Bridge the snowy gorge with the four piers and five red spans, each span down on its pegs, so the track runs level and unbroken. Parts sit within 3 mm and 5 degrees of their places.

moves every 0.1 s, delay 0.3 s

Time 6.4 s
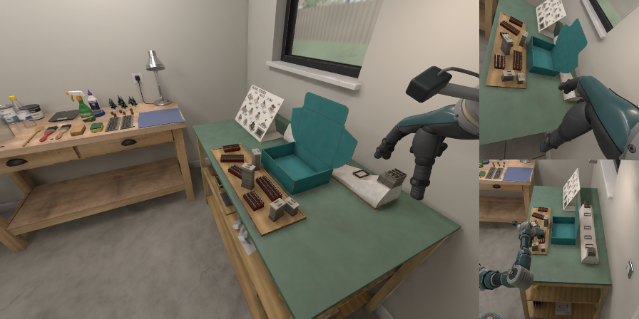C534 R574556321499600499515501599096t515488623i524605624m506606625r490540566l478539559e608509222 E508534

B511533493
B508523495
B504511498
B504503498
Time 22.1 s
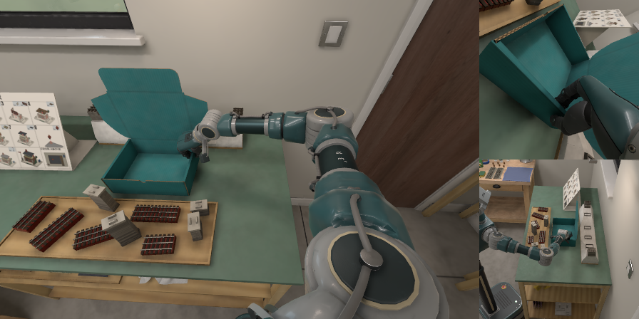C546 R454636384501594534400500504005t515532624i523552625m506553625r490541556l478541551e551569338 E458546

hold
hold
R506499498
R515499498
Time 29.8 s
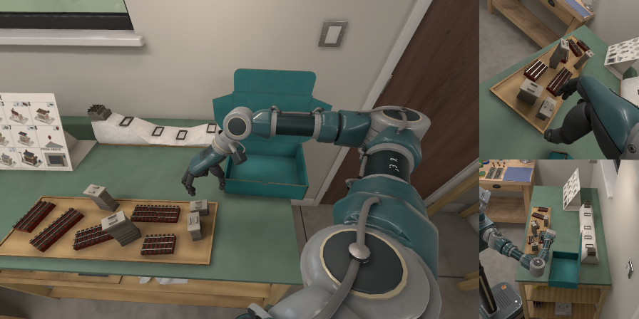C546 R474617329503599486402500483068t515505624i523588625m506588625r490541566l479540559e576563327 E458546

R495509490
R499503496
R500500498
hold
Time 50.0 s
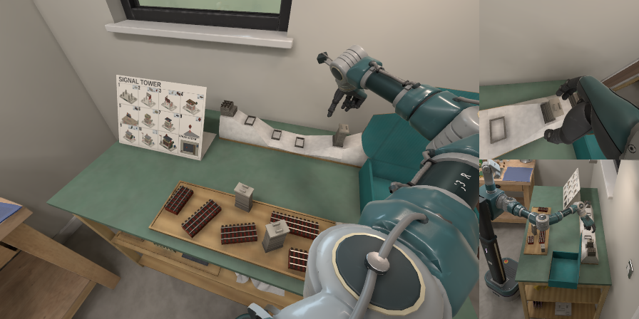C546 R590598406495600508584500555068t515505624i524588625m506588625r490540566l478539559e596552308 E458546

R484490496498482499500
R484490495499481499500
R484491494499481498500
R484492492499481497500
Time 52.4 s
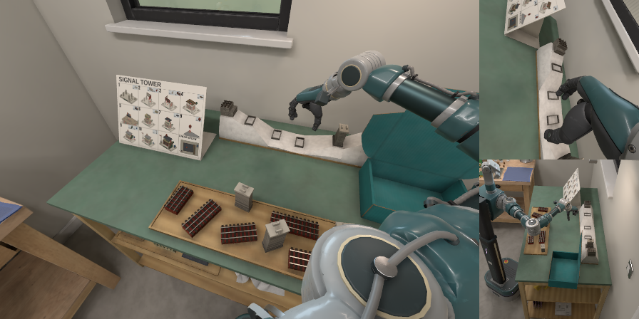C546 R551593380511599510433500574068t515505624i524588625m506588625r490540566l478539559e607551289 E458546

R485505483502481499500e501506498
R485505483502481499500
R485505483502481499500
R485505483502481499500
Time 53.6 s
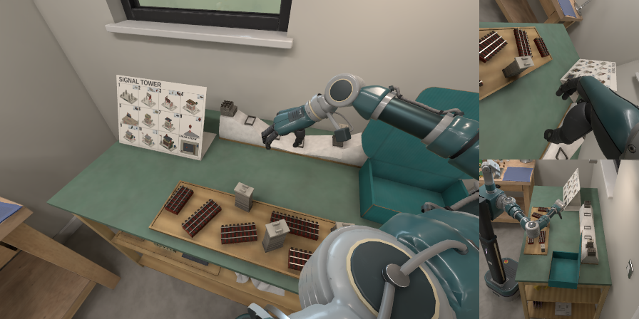C546 R531600360499596527400500496068t515505624i524588625m506588625r490540566l478539559e607555287 E458546

R483505486502481501500
R482505485502481501500
R482505485503481501500
R482505486502481501500
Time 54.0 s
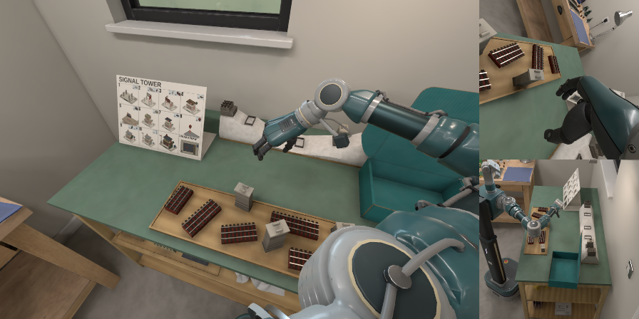C546 R524602353490595529405500469068t515505624i524588625m506588625r490540566l478539559e606556291 E458546

R482505486502481502500e492504514
R482506486502481502500e492504514
R482507486502481502500
R482508486502481502500
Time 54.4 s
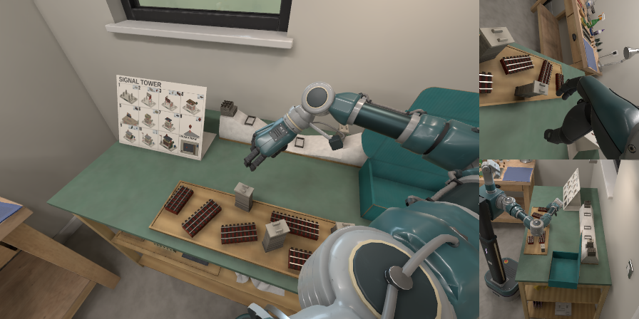C546 R516605348480594528418500443068t515505624i524588625m506588625r490540566l478539559e604556296 E458546

R484510486502482502500
R485510487501483502500
R487511490501487501500
R491513493501492501500
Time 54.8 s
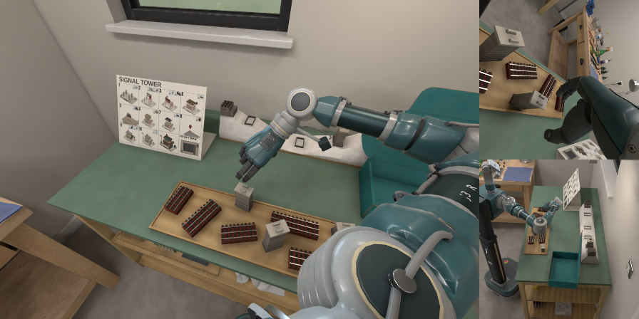C546 R508608342470592524438500422068t515505624i524588625m506588625r490540566l478539559e600557303 E458546

R495509496500496500500
R498503497500499500500
hold
hold
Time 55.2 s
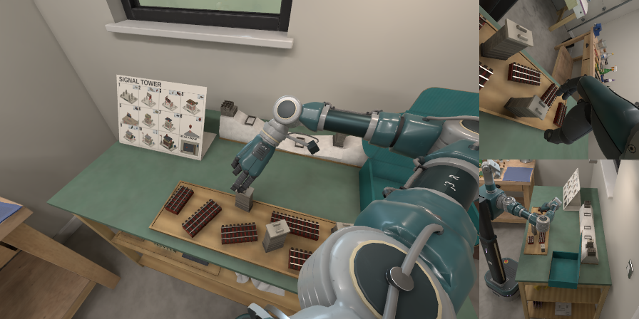C546 R503613338464591520452500412068t515505624i524588625m506588625r490540566l478539559e597557308 E458546

hold
hold
hold
R501500499
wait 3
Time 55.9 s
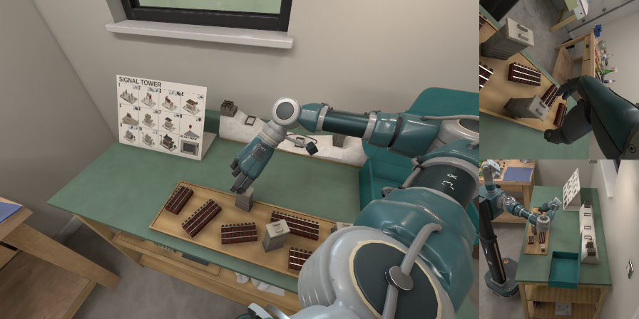C546 R503614338464591519452500412068t515505624i524588625m506588625r490540566l478539559e596557309 E458546

R498506497t500504500i500495500m500495500
R497513496t500505500
R497519496500499500500t500505500i500495500m500495500
R497523496t500504500i500495500m500495500
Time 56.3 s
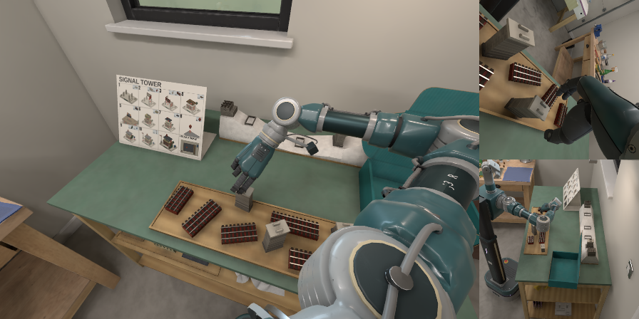C546 R503614338464591519452500412068t515505624i524588625m506588625r490540566l478539559e596557309 E458546

R498526497t500504500i500495500m500495500
R499524499t500504500i500495500m500495500
R500519499t500504500i500495500m500495500
R500514498t500504500i500495500m500495500
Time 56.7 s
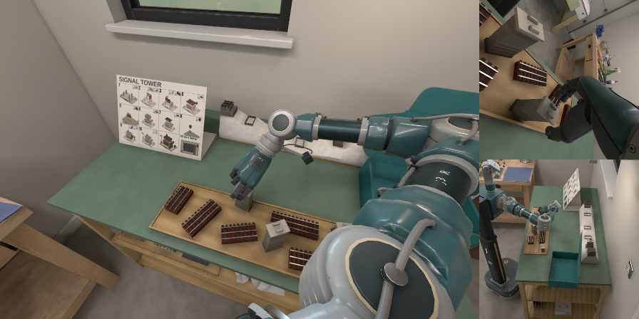C546 R502623337464591519453500412055t515511624i523580625m506581625r490540566l478539559e595557310 E458546

Rt500504500i500495500m500496500
R500501499t500504500i500495500m500496500
Rt500504500i500495500m500496500
Rt500505500i500495500m500496500
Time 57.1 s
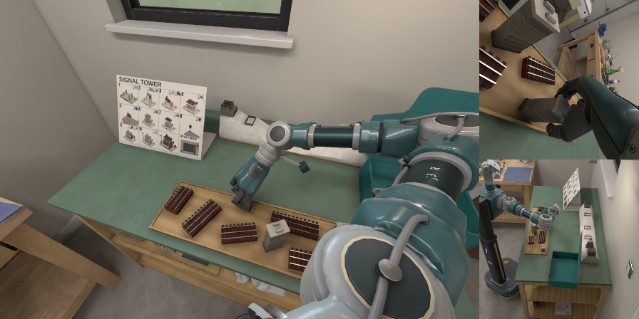C546 R502631336464591519453500412044t515516624i523574625m506575625r490540566l478539559e593557312 E458546

Rt500505500i500495500m500496500
Rt500505500i500495500m500496500
Rt500505500i500495500m500496500
Rt500505500i500495500m500496500
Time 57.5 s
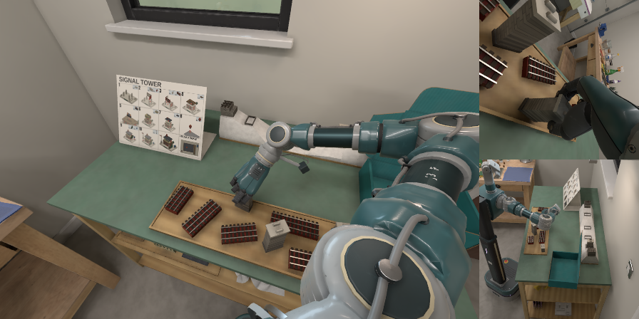C546 R502631337464591519453500412033t515521625i523568625m506570625r490540566l478539559e593557313 E458546

Rt500501500i500499500m500496500
Rm500496500
Rt500503499i500498499m501500500
Rt501512498i499494499m500498499r500500499l500500499
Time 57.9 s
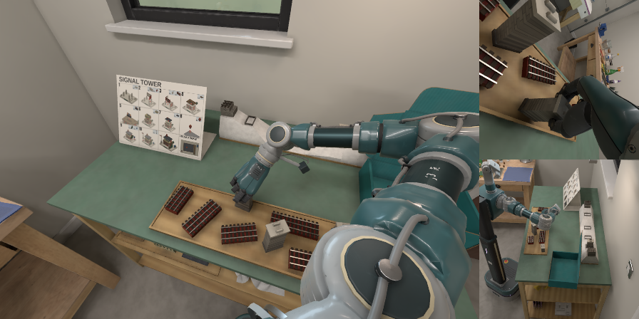C546 R502631337464591519453500412024t515525625i524563626m506565625r490540566l478539559e593557313 E458546

Rt502519495i499491497m500494497r500500497l501500497
Rt502523493i498489496m499491496
Rr500500497l501501497
Rt502521494i498488497r500500497
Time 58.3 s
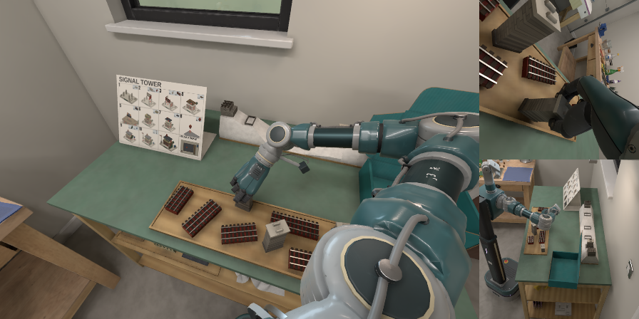C546 R502631337464591519453500412023t515526625i524563626m506564625r490540565l478539559e593557313 E458546

R500497498m500491496r500500497l500500498
R500487498r500500497l500500498
R500476501500501500500
R503470513500506500500r500501497l500501498
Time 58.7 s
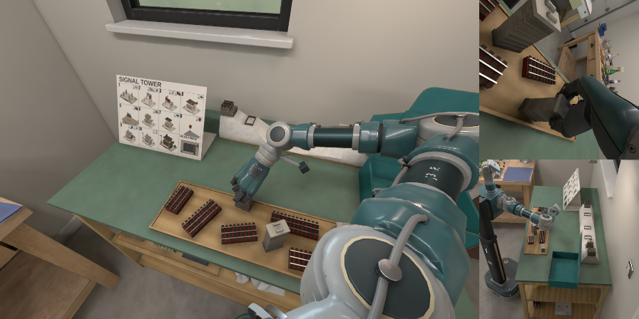C546 R502631337464591519453500412021t515527624i523563626m506564625r490540561l479540555e593557313 E458546

R508470527500511500500
R515478536500515500500
R519486539500518500500r499501499l500501499e505502492
R522491540500519500500e504503493
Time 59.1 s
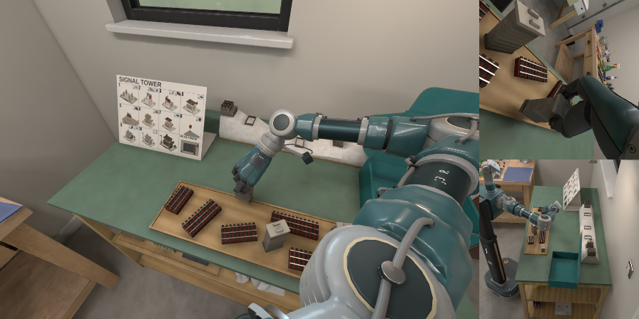C546 R503621341465591521448500415021t515527624i523563626m506563625r490541558l479541553e595556311 E458546

R522492539500519501500e503502494
R522493538501519501500i499488496r500501499l500500499e503501496
R522493538501519500500
R522494538500519500500
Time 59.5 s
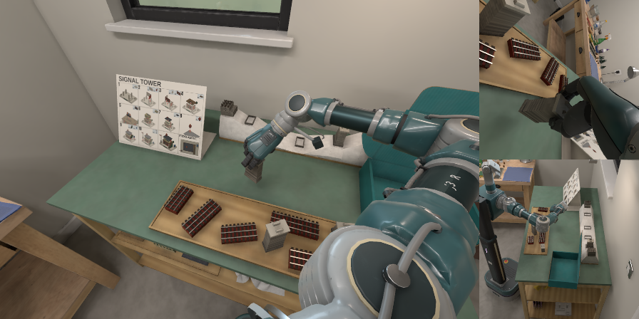C546 R512615359472592529427499432021t515527624i523563626m506563625r490542557l478542552e597557308 E458546

R521494537500519500500
R520494537501519500500
R519494538501519500500
R518495538500519500500
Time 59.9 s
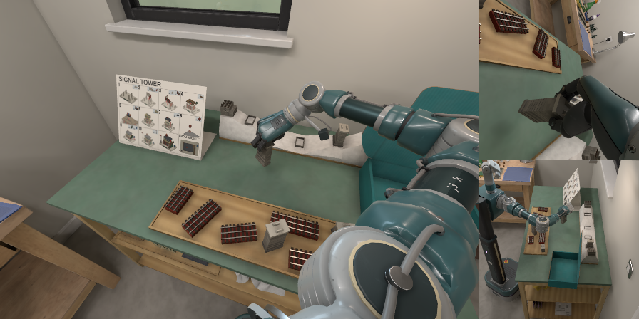C546 R522613377480591535411498455021t515527624i525562626m506563625r490542556l478542551e597557307 E458546

R517495539500519500500
R516496539501519500500
R515496539501519500500
R513497540501519500500
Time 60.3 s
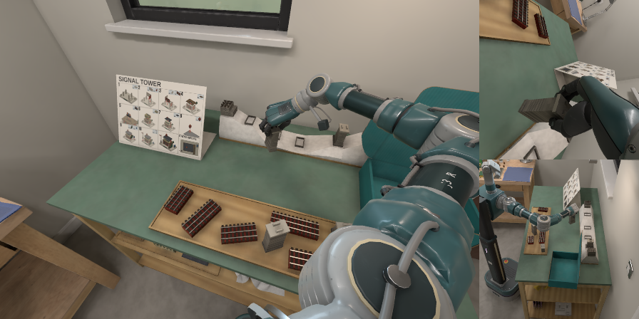C546 R530611394491592539402498482021t515527624i525562626m506563625r490542556l478542551e595556310 E458546

R512499540500519500500
R511503538500519500500
R509508535501517500500
R506512524501512500500
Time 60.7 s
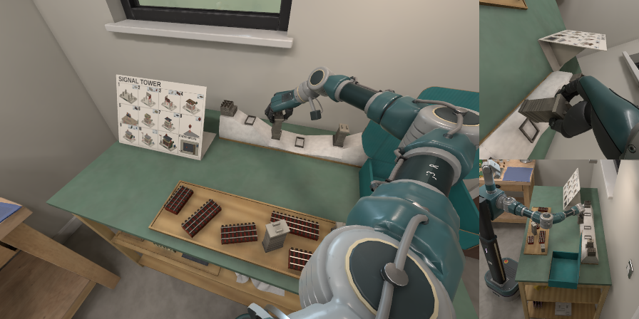C546 R537611412503591541401498511021t515527624i525562626m506563625r490542556l478542551e590556316 E458546

R504514512501507499500
R502509503t503521494m499491497r500501500
hold
hold
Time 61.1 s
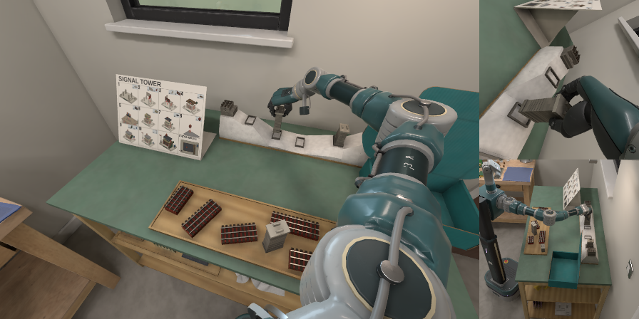C546 R542615426511591539405498532021t515527624i525562626m506563625r490542556l478542551e582557323 E458546

hold
hold
hold
R499498497
hold
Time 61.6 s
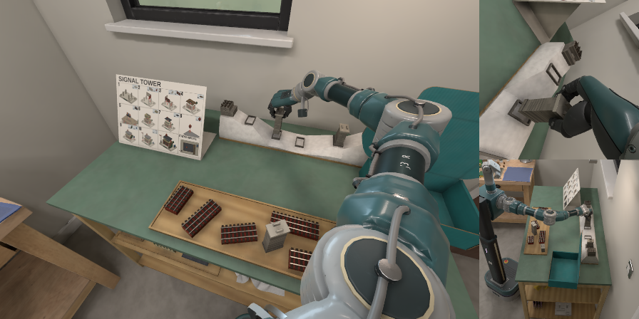C546 R542617426512591539406498533021t515527625i525562626m506563625r490543556l478542551e581557324 E458546

hold
R499498498
hold
R500499499
R501501499499500501500
R502502500
R502503501499500501500e494498506
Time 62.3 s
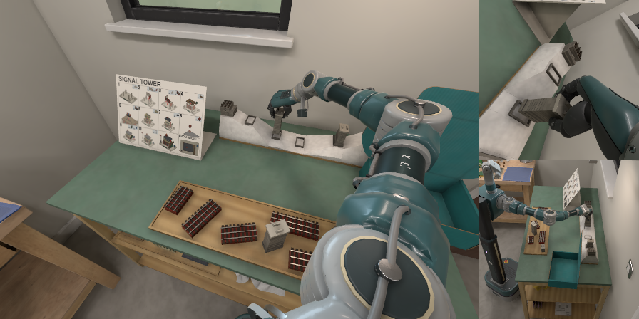C546 R542617426512591539406498533021t515527625i525562626m506563625r490543556l478542551e581557324 E458546

R501503501
R501502501
R502503499499500500500
R501503499
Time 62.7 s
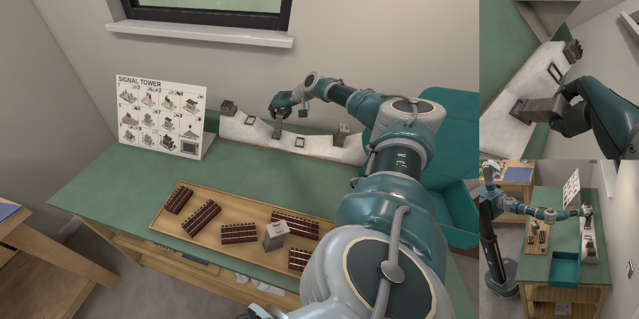C546 R543619427511592538406497533021t515527625i525562626m506563625r490543556l478542551e579557325 E458546

R500504498
R500504498t504521494i497487496
R500504498
R499504498
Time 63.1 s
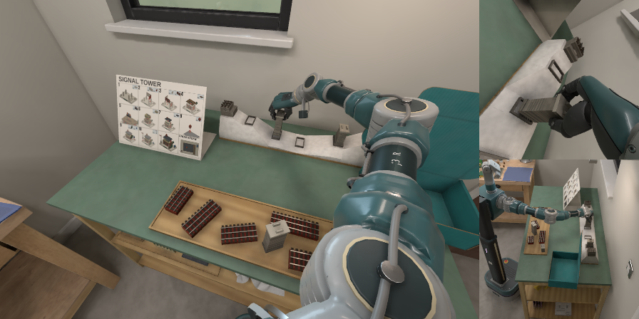C546 R543621428511592537406497533021t515527625i525562626m506563625r490543556l478542551e578558326 E458546

R499504497
R499504497
R500498498
hold
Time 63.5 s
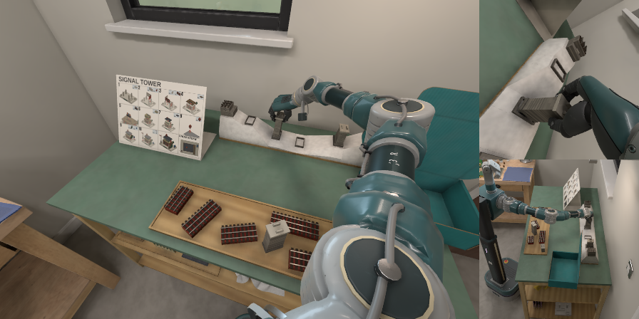C546 R543623428510592537406497533021t516526625i523562626m506563625r490543556l478542551e577558327 E458546

Rt501522494m500493497
hold
hold
hold
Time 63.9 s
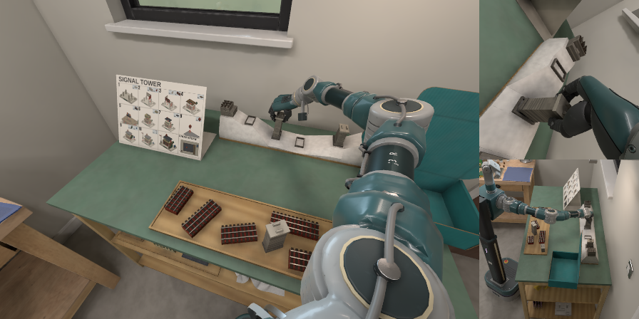C546 R543623429511592537406497533021t516526625i523562626m506563625r490543556l478542551e577558327 E458546

R499498497
R499496497
R500495497
R500495497500499499500
R499497497499498498500
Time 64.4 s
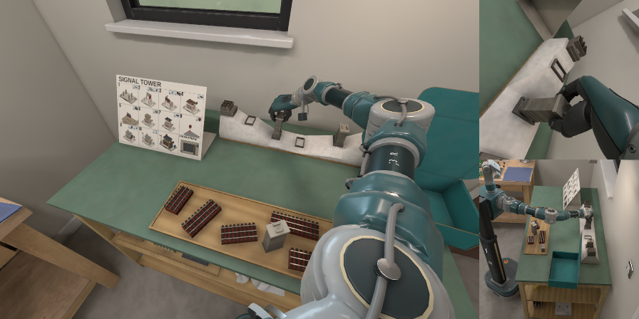C546 R543623428511592537406497533021t515526625i523562626m506563625r490543556l478542551e577558326 E458546

R499500497
R499502497
R500503497
R500504498
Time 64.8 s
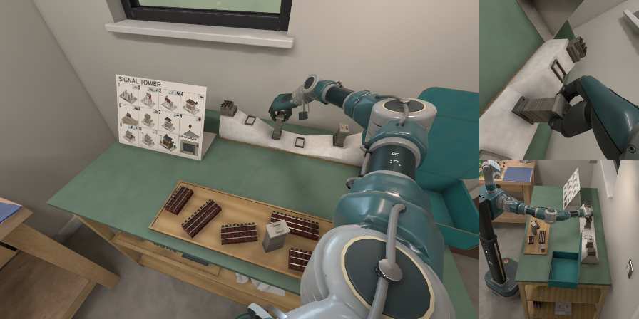C546 R543622428511592537405499532021t515526625i523562626m506563625r490543556l478542551e577558326 E458546

R500504498
R499503498
hold
R500499497
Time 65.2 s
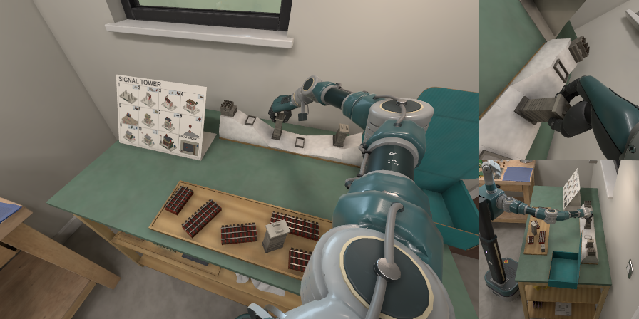C546 R543624428511592536405499532021t515526625i523562626m506563625r490543556l478542551e577559327 E458546

hold
hold
R500500498t501515496i499491497m500494498
Rt500504499i500497499m500498499
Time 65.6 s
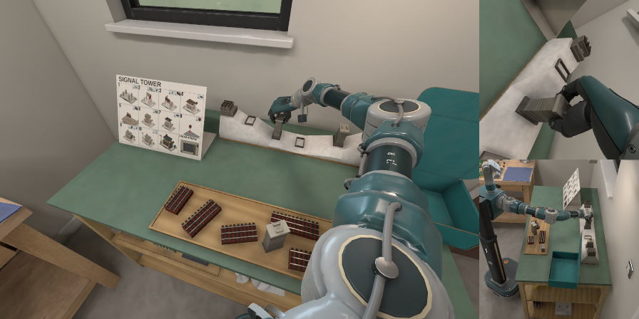C546 R543625428511592536405499532021t515527625i523562626m506563625r490543556l478542551e576559327 E458546

Rt500499500i500501500m500501500
Rt500499500i500501500m500501500
Rt500499500i500502500m500502500
Rt500498500i500502500m500502500
Rt500495500i499508500m500506500r500499502l500499501
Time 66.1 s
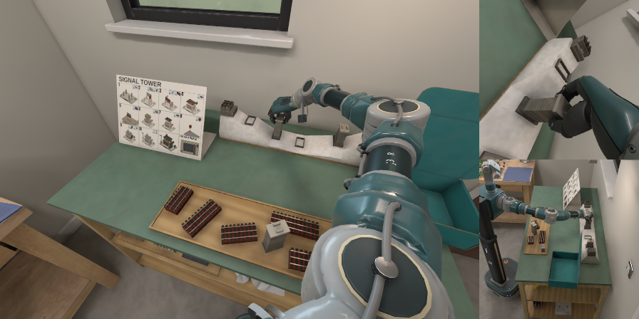C546 R543625428511592536405499532024t515525625i524564626m506564625r490543556l478542551e576559327 E458546

Rt500491500i500512499m500511500r500498503l500499504
Rt501491500i500512499m500512500r500497504l500499503
Rr500499506l501499505
Rl501500503
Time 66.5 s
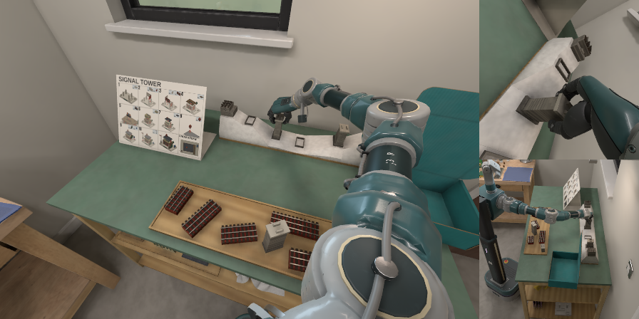C546 R543626428512592536405499532033t514521625i523570626m506569625r490542557l478541551e576559327 E458546

Rr500500504l500501503
Rl500500502
Rr500500502
Rt500501500
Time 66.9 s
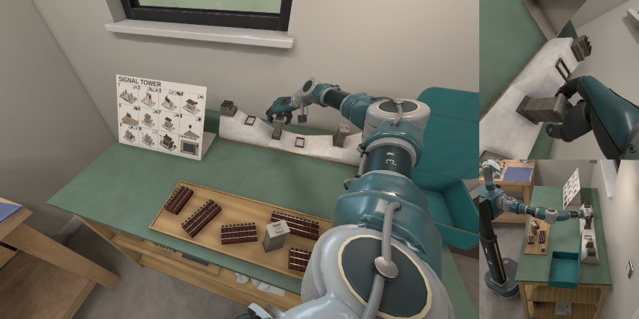C546 R543626428511592536405499532051t515514625i524579625m506579625r490541563l478540557e576559327 E458546

Rr500500501l501499501
hold
R499496497t500497500i500503500m500503500
R499485497t500491500i500509500m500509500
R499473496
R499464490500498500500
R497463483500495500500
